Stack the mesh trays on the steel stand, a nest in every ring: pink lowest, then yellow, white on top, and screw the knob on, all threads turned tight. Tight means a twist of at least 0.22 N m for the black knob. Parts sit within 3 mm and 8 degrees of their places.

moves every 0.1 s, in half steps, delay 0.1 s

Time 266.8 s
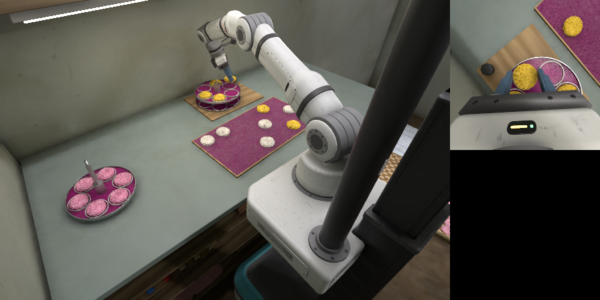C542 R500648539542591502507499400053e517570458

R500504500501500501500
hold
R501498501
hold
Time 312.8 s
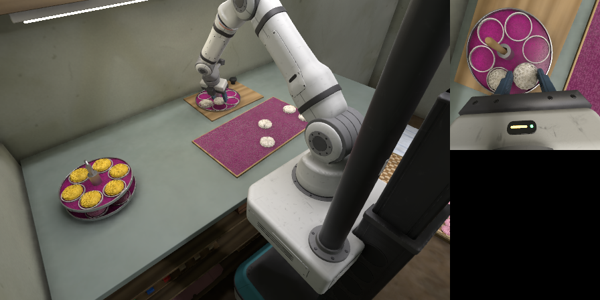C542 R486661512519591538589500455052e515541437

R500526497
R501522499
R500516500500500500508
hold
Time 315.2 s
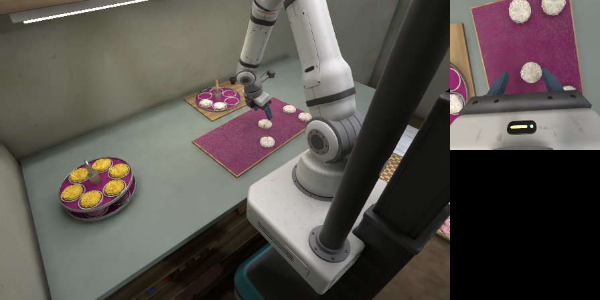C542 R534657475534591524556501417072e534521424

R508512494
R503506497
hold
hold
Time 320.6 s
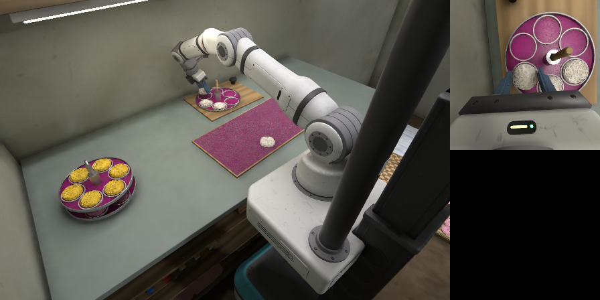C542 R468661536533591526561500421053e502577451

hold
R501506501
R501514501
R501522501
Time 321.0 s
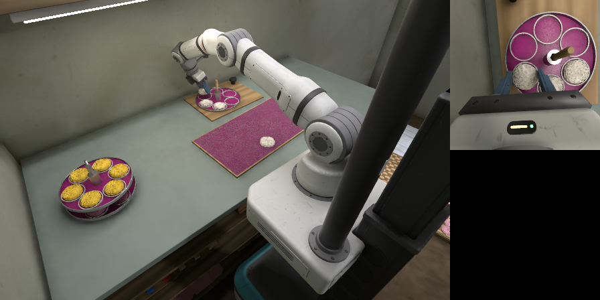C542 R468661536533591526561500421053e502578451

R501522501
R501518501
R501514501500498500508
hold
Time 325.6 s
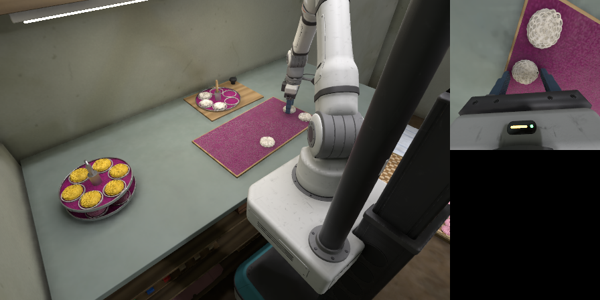C542 R565668499500600500462500407063e563533446

hold
R500500500
R500500500500500500497
hold
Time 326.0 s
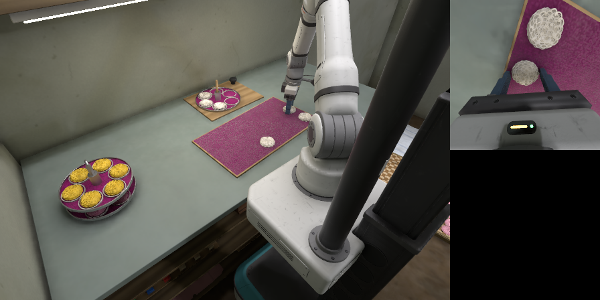C542 R565669499500600500462500407060e563533446

R500500500500500500497
hold
R500500500500500500497
hold
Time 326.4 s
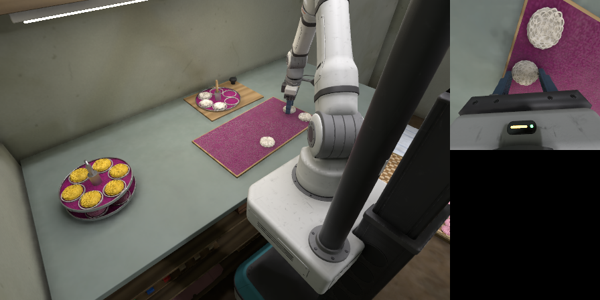C542 R565669499500600500462500407054e563533446

R500500500500500500497
hold
R500500500500500500497
hold
R499500499500500500497
hold
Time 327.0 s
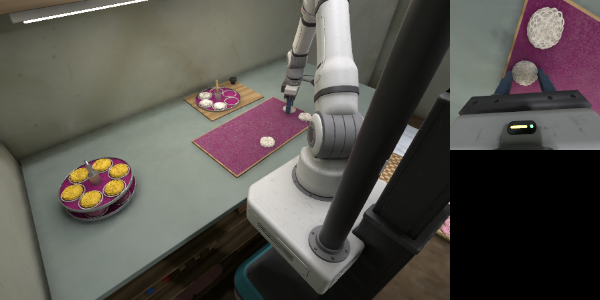C542 R565669499500600500462500407052e563533446

R500500500500500500497
hold
hold
R500486500
R497470503
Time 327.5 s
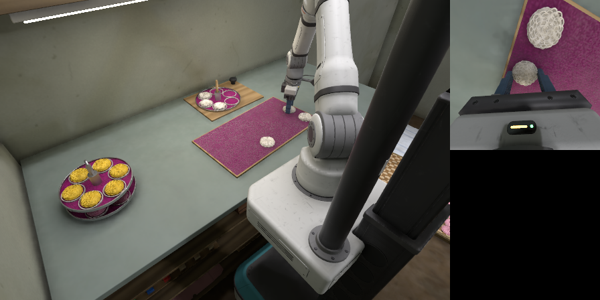C542 R565669499500600500462500407052e563533446

R481454518500504500500
R461452540500510500497
R439466564499516501500
R427484577499520501500
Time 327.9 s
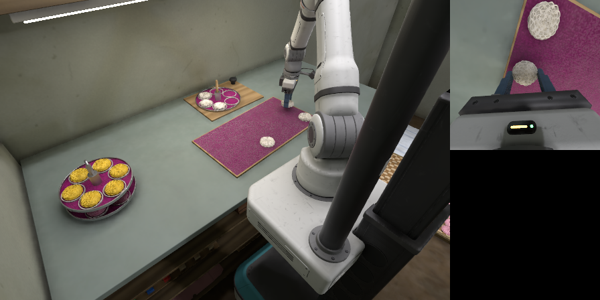C542 R561661503500600500460500409051e561531443

R422496583500522500500
R418498585501520501500
R414498579501520501500
R411498573501520501500
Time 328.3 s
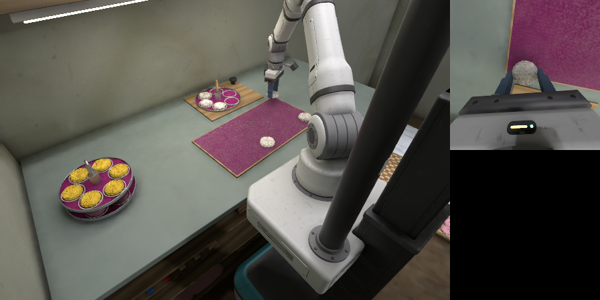C542 R543659521500600499446499416051e551541452

R407498567500520500500
R401498561500520500500
R398498553501520501500
R393496543501520501500
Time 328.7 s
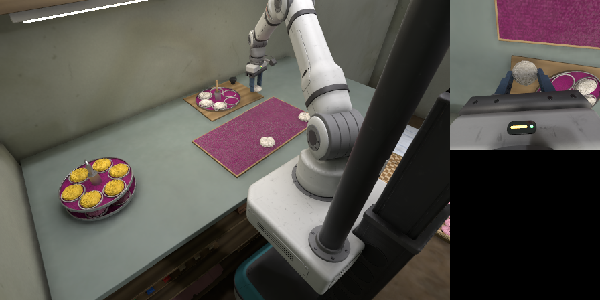C542 R527659533500600499435500424051e543550457

R390496535501520501500
R388498531500520500500
R388498528500520500500
R391498525501520501500
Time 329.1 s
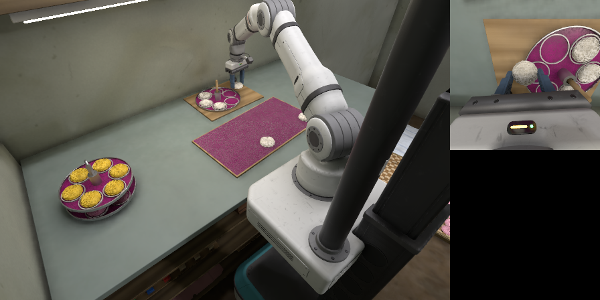C542 R504658541500600499425500434051e532562461

R400504520501518501500
R419510518501514501500
R448516512499508501500
R472516507499504501500
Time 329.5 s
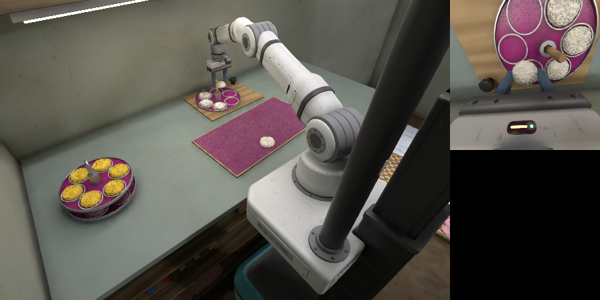C542 R484659545500600500417500444051e521578463

R490512502501502501500
hold
R500498500
hold
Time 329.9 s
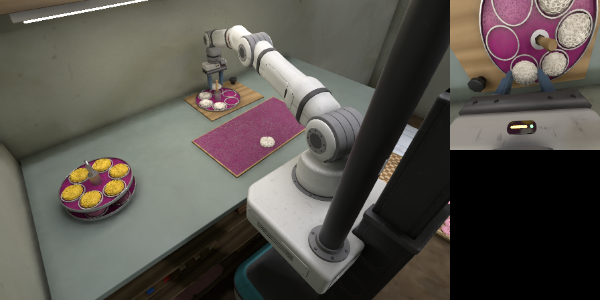C542 R480662546500600500416500445051e519584464

hold
hold
R501506499
R503516500
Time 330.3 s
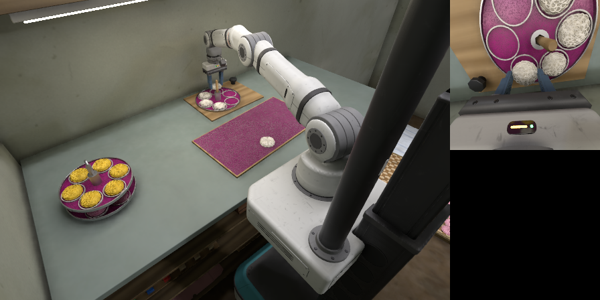C542 R480662546500600500416500445051e519584464

R503522500
R503524500
R501520499
R500516500500500500509
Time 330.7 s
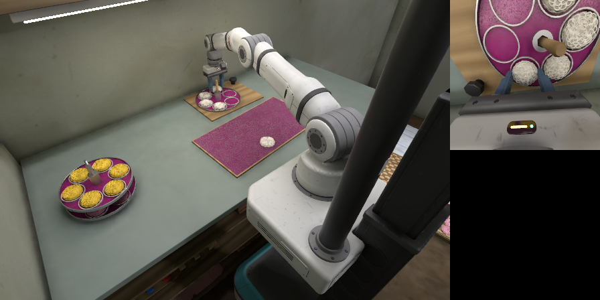C542 R481666546500600500416500445051e520586464

hold
R500502500
hold
hold
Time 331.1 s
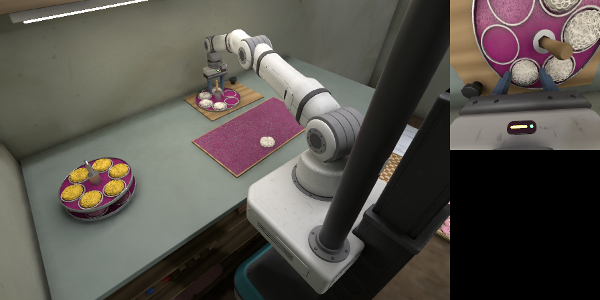C542 R481668546500600500416500445060e519587464

hold
R500486500
R501472496499502499512
R506458473496508499500
R512458443494516497500
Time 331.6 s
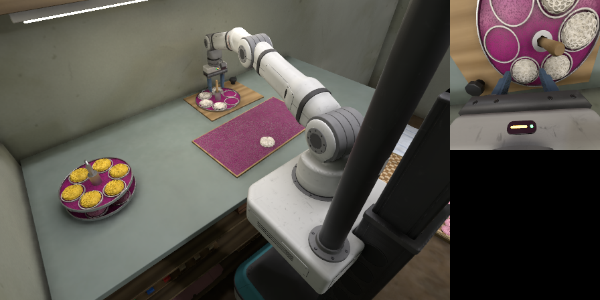C542 R481664546500600499416500446060e519586464

R517466413493522496500
R521484394490526493500
R522496387488528495500
R523498386487528496500
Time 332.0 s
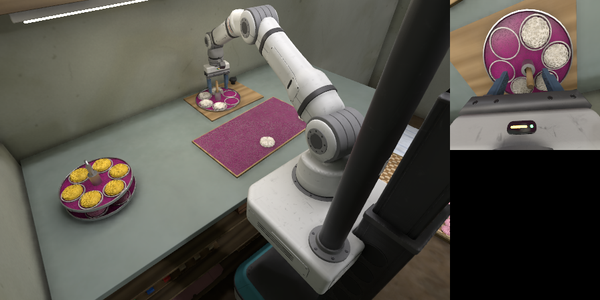C542 R485659528503600494408500460072e521564457

R526496386487530496500
R529496388487530496500
R533496389486528498500
R537496391486528498500
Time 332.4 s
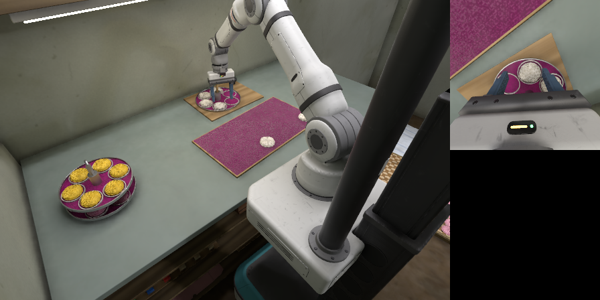C542 R490658505503599485402500480072e523547448

R543496393486528498500
R546498396487528499500
R552496398486528501500
R558496401486528501500
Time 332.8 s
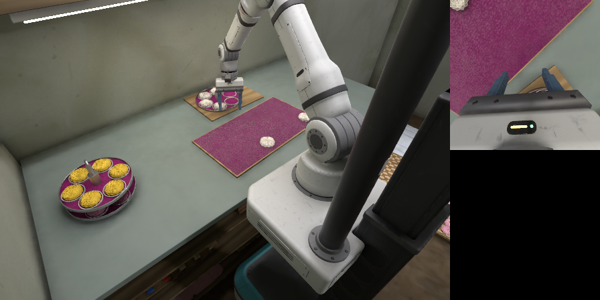C542 R499657483500597477400500500072e528535440

R564496406486528501500
R567496409487528502500
R571496413487528502500
R572496415487528502500
